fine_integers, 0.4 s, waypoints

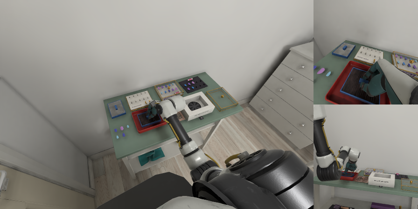R 499 -213 42, 3 45 -89, 99 -12 -3, 1, tips 15 34 124, 16 55 126, 6 45 62, -10 42 56, -22 42 51. Base. Camera 67 -39 691, 57 -30 -77, -45 -89 0
49935,-21305,4183,-20817,-18348,-4695,143,1486,3364,12404,1601,5512,12622,641,4503,6249,-1012,4219,5607,-2194,4189,5096,0,0,0

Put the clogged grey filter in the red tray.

49935,-21305,3383,-20833,-18359,-4701,42,1526,3722,12310,1667,5071,12519,640,4499,6229,-1012,4319,5607,-2142,4142,5136,-13,-9,1
